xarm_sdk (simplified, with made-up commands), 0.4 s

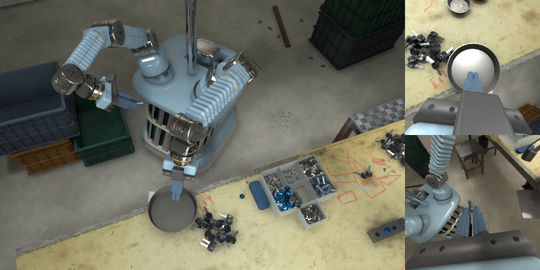R 471 85 127, -48 57 -67, 76 65 1, 11. L 646 368 66, 53 15 -84, 31 -95 2, 1. Camera 942 622 1028, -46 -26 -85, -51 86 1
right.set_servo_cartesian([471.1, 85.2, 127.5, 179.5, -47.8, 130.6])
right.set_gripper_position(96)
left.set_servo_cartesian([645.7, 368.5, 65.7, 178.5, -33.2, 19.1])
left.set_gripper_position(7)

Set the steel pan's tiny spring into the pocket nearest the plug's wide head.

right.set_servo_cartesian([471.4, 85.4, 127.3, 179.5, -47.8, 130.6])
right.set_gripper_position(74)
left.set_servo_cartesian([639.5, 361.1, 94.1, 178.5, -48.1, 8.1])
left.set_gripper_position(31)
